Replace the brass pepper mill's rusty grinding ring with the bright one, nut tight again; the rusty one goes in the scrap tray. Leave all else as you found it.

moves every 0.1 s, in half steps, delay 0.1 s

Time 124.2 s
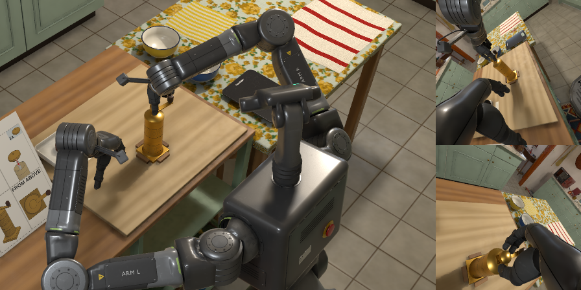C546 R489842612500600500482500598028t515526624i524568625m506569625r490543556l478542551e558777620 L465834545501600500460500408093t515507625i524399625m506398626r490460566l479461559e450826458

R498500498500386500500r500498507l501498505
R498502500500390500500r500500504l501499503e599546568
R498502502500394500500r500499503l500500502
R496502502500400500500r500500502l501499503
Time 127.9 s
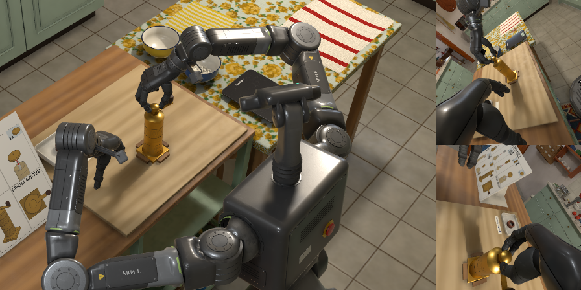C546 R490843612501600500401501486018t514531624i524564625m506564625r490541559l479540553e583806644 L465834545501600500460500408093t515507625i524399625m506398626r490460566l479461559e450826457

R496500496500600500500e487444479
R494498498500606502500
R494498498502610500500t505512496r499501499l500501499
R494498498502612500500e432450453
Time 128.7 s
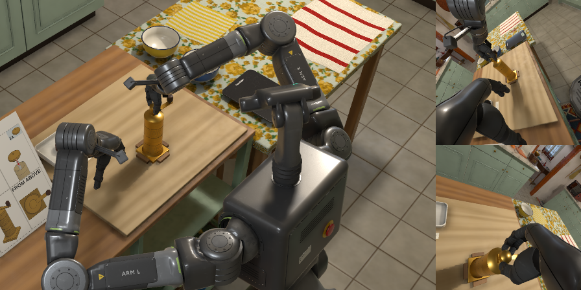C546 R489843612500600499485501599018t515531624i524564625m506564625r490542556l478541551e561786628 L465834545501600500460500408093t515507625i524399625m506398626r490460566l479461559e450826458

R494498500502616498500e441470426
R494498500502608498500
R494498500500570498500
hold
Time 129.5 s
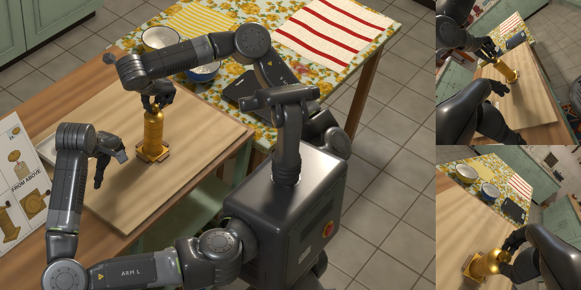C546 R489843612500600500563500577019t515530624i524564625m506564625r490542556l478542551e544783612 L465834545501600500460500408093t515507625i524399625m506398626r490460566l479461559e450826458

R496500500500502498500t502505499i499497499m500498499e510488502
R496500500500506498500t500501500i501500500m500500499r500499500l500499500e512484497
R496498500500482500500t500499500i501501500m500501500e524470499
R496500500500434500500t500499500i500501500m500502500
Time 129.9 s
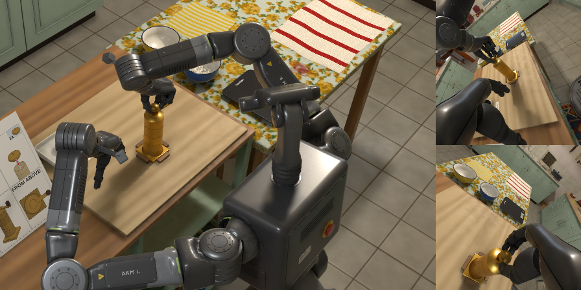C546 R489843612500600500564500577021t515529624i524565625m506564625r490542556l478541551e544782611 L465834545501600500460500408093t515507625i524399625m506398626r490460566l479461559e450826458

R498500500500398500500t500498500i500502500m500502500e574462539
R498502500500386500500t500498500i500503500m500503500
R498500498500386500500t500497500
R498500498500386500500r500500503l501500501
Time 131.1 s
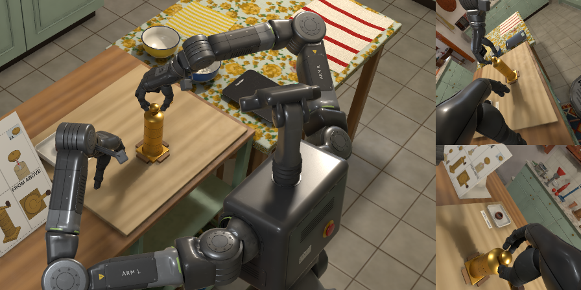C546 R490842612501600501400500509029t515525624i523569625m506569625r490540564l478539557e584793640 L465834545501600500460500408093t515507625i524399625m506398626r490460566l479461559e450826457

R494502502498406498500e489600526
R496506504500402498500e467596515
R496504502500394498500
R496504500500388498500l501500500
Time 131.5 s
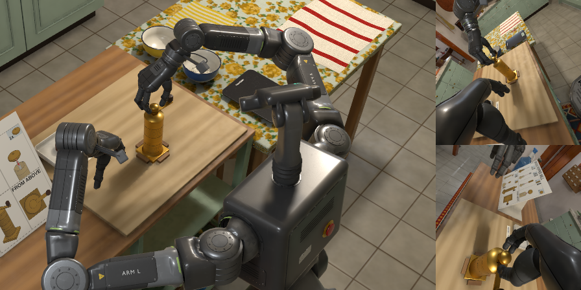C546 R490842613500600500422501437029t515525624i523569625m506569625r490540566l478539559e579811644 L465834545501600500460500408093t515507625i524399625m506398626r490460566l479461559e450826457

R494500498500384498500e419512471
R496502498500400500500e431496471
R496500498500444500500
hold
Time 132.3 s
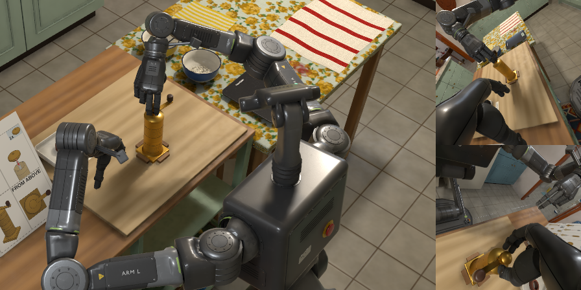C546 R489842612500600500488500401029t515525624i523569625m506569625r490540566l479539559e560814637 L465834545501600500460500408093t515507625i524399625m506398626r490460566l479461559e450826458

R496504500500494498500t500506500i500494500m500495500
R496502500500500500500t500507498i500497499m500497499r500500499
R496502500502540500500t501514496i499495498m500496498r500500497l500500498
R496502500502582500500t502522493i499492497m500492496e592496540
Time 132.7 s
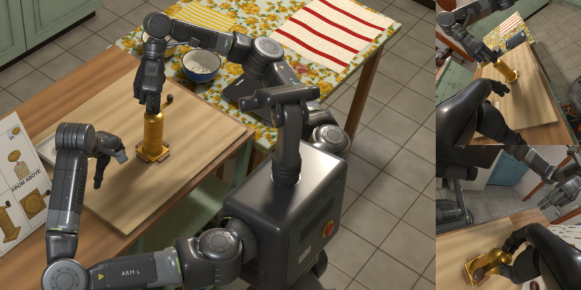C546 R489843612501600500487500401021t515529624i524564625m506565625r490540565l479539559e559815637 L465834545501600500460500408093t515507625i524399625m506398626r490460566l479461559e450826458

R498500500500604502500t502521493i499491497m500491496r500500497l501500497
R498498498500606502500t503520493i499490497m499490496r500500497e599476530
R498498498498604502500i498489497l501501498
R496498496498600502500r500500497l500500498e574456509
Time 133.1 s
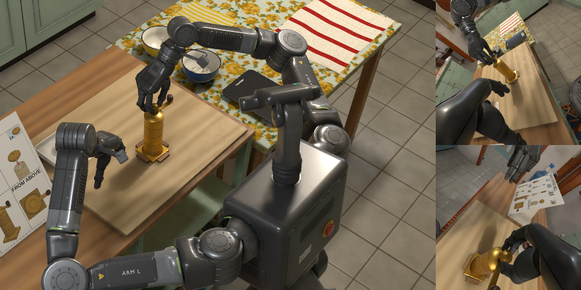C546 R490843613501600501430502428018t514532624i524564625m506565624r490540562l479539556e575812643 L465834545501600500460500408093t515507625i524399625m506398626r490460566l479461559e450826457

R496498498500598502500l500500498
R496498498500596502500r500501497l500500498e536446492
R496498498500596502500
R496498498500598500500r500501498l500501498
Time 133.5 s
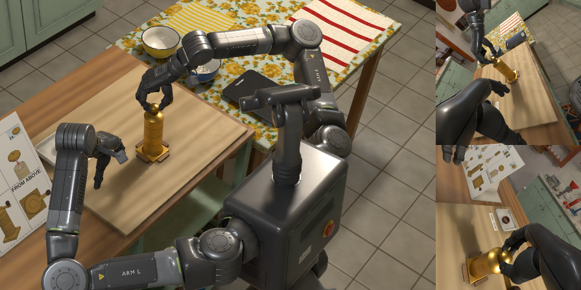C546 R490843612501600500400501499017t515531624i524563625m505564624r490541559l479540553e583802643 L465834545501600500460500408093t515507625i524399625m506398626r490460566l479461559e450826457

R494496498500584502500e483456481
R496496500500548502500r499501498
R496496500
Rr500501499l500501499
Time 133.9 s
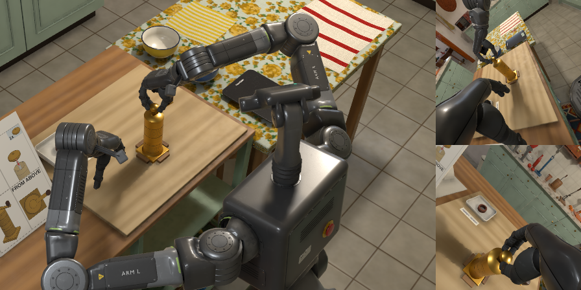C546 R490843612500600500411500545018t514531624i524563625m505564625r490542557l479541552e579794639 L465834545501600500460500408093t515507625i524399625m506398626r490460566l479461559e450826457

hold
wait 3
R498494498
hold
R496494500
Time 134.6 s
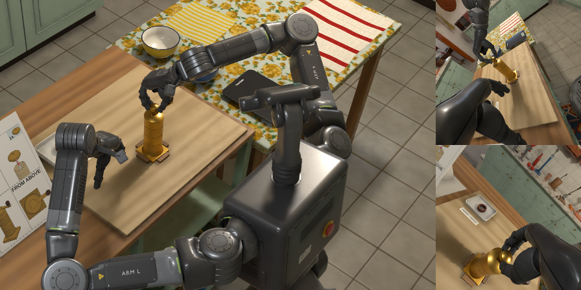C546 R490843612500600500411500545018t514531624i524564625m505564625r490542556l478542551e579794639 L465834545501600500460500408093t515507625i524399625m506398626r490460566l479461559e450826457

R496494500
hold
hold
R496494498500506500500
R496494498500516500500
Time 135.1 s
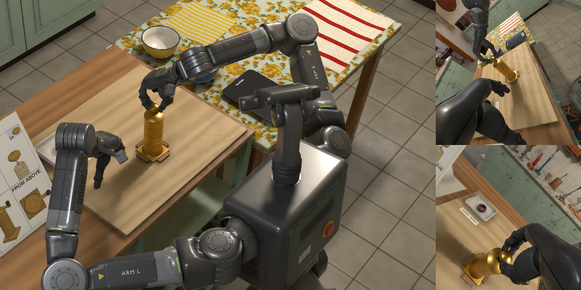C546 R490843612500600500411500545018t514531624i524564625m505564625r490542556l478542551e579794639 L465834545501600500460500408093t515507625i524399625m506398626r490460566l479461559e450826457

R496494498500520500500
R496494498500522500500
R498494500500522500500
R498494500500522500500
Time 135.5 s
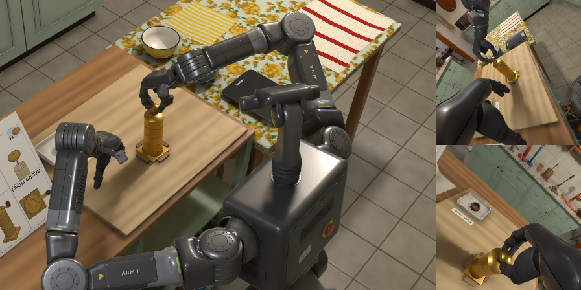C546 R489843612500600500418500557018t514531624i524564625m505565625r490542556l478542551e576793638 L465834545501600500460500408093t515507625i524399625m506398626r490460566l479461559e450826457

R496494500500522500500e502482492
R496494498500522500500
R496494498500518500500
R498494500500512500500
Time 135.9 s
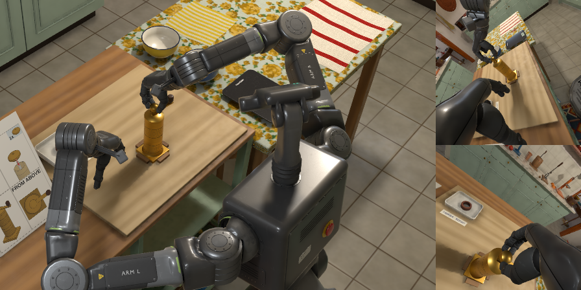C546 R490843612500600499428501569018t514531624i524563625m505565625r490542556l478542551e573790636 L465834545501600500460500408093t515507625i524399625m506398626r490460566l479461559e450826457

R498494500502508500500t505520493i498489496r499501499
R496494500502508500500
R496494498500508500500
R496494498500508500500
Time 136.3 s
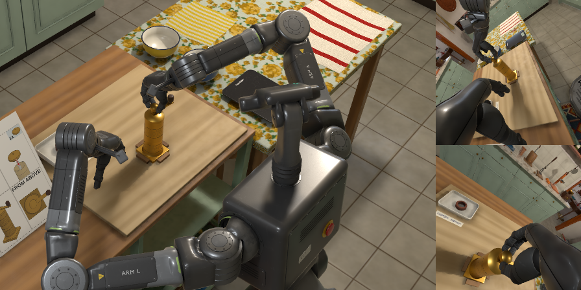C546 R489843612500600500432500574018t514531624i523563625m505565625r490543556l478542551e572789635 L465834545501600500460500408093t515507625i524399625m506398626r490460566l479461559e450826457

R498494498500508500500
R496494500500508500500
R496494500500508500500
R496494500500506500500
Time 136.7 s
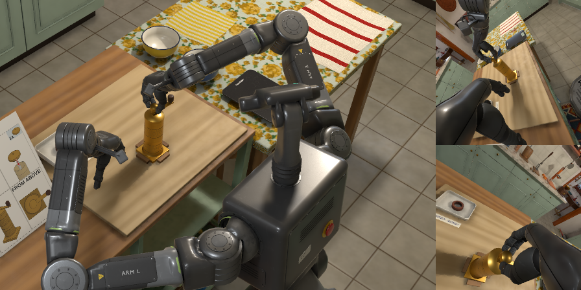C546 R489843612500600500436500577018t514531624i523563625m505565625r490543556l478542551e570789634 L465834545501600500460500408093t515507625i524399625m506398626r490460566l479461559e450826457

R498494498500506500500
R498494498500508500500
R498494500502512500500
R496494500500518500500
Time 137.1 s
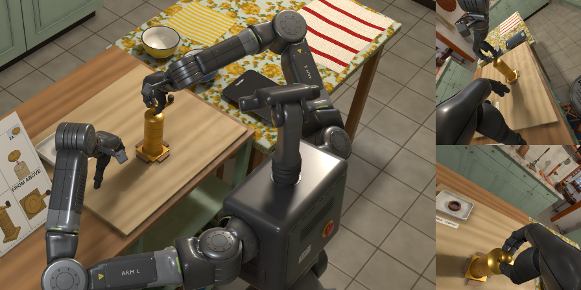C546 R490843612500600500441500581018t514531624i523563625m505565625r490543556l478542551e569788633 L465834545501600500460500408093t515507625i524399625m506398626r490460566l479461559e450826457

R496494498500520500500
R496496498500522500500
R496496500502518498500
R496496500500512498500
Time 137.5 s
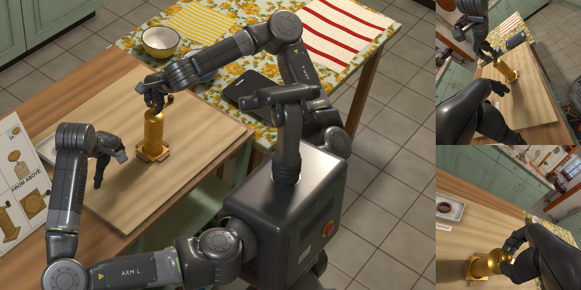C546 R489843612500600500453500588018t514531624i523563625m505565625r490543556l478542551e566788632 L465834545501600500460500408093t515507625i524399625m506398626r490460566l479461559e450826457

R498494500500508500500
R498494500500508500500
R498494498500508500500
R496496498500508500500
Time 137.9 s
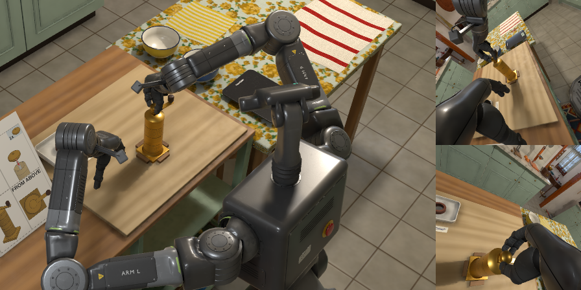C546 R489843612500600500458501591018t514531624i523563625m505565625r490543556l478542551e565787630 L465834545501600500460500408093t515507625i524399625m506398626r490460566l479461559e450826457

R496502498500496500500
hold
hold
hold
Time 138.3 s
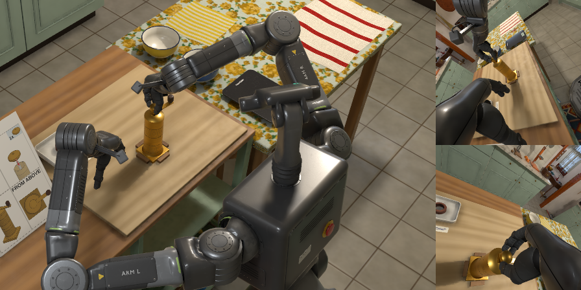C546 R489843612500600499457501590018t515531624i523563625m505564625r490543556l478542551e565787631 L465834545501600500460500408093t515507625i524399625m506398626r490460566l479461559e450826457

hold
R498498500t503510497i499494498m500495498
R498496500t500499500i500500501m500499500
Ri500501500m500501500
Rt500499500i500501500m500501500
Rt500498500i500502499m500502499
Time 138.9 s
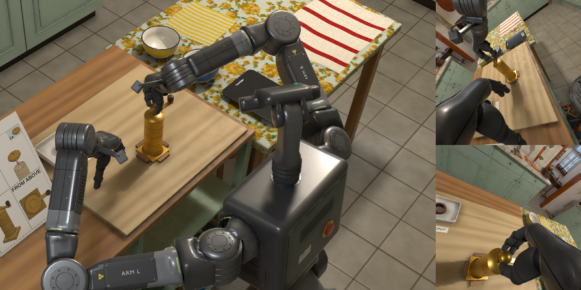C546 R489843612500600500457500590021t515529624i524565626m505566625r490543556l478542551e565787631 L465834545501600500460500408093t515507625i524399625m506398626r490460566l479461559e450826457

R498498498t500497500i500502500m500502500
R496480498t500491500i500509499m500509500r500499504l500499503
R498458500t500486501i500514500m501514501r500499503
R510438500t500482500i500517500m501517500r500498507l501498506
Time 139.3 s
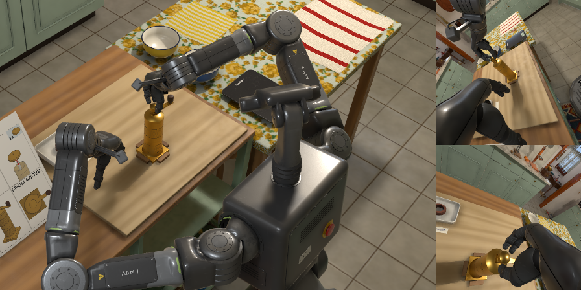C546 R489839612500600500457500590033t515524624i524571625m505572625r490542557l478541552e565787630 L465834545501600500460500408093t515507625i524399625m506398626r490460566l479461559e450826458

R530430499500498500500t500481500i500517500m501518500r500499504l500499503
R564442497500492500500t500482500i500516500m500516500l500500503e581474515
R594464496502488498500m500510500r500500502l500500502e605484526
R610478495500486498500e617500531
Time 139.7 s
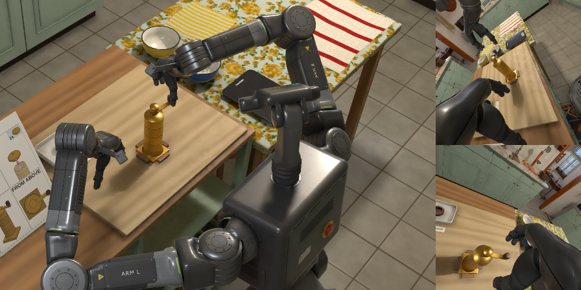C546 R497828611500600500455500589072t515504624i524591626m506592625r490541562l478540557e573782631 L465834545501600500460500408093t515507625i524399625m506398626r490460566l479461559e450826458

R610484495500486498500r500500502e619510529
R588490496500490498500r500500502l501500501
R562494497500492498500
R530496499
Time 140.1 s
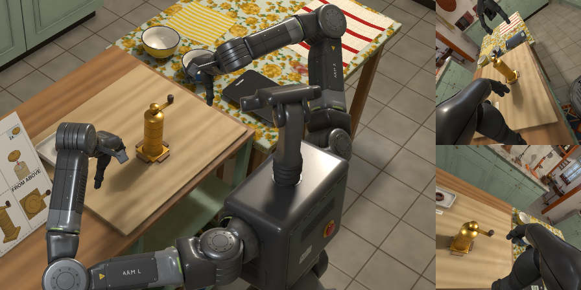C546 R519824611500600500447500585083t515497625i524596626m506596625r490541564l478540558e593782636 L465834545501600500460500408093t515507625i524399625m506398626r490460566l479461559e450826458

R508500500r500499501l500499501
hold
hold
hold
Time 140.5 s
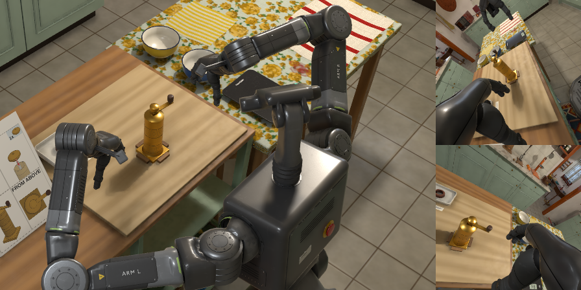C546 R523823610500600500446500584083t515497625i524596626m506596625r490540566l478539560e597783636 L465834545501600500460500408093t515507625i524399625m506398626r490460566l479461559e450826457

hold
hold
R496502500
hold
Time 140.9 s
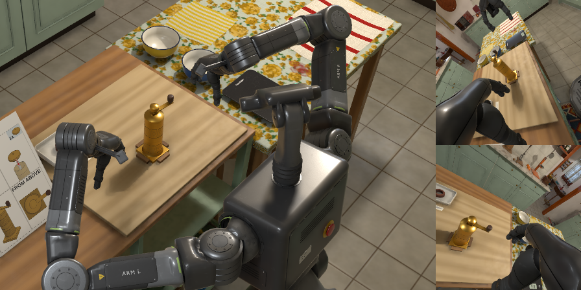C546 R523823611501600500446500584083t515497625i524596626m506596625r490540566l478539560e597783636 L465834545501600500460500408093t515507625i524399625m506398626r490460566l479461559e450826457

hold
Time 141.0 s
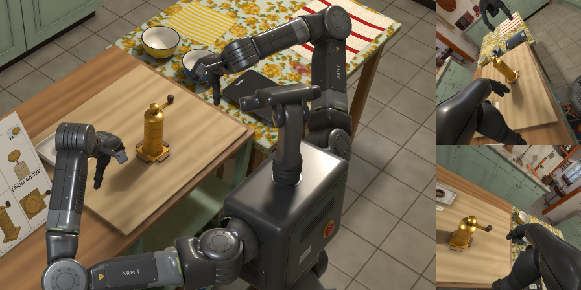C546 R523823611501600500446500584083t515497625i524596626m506596625r490540566l478539560e597783636 L465834545501600500460500408093t515507625i524399625m506398626r490460566l479461559e450826457

hold
hold
hold
hold
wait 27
done
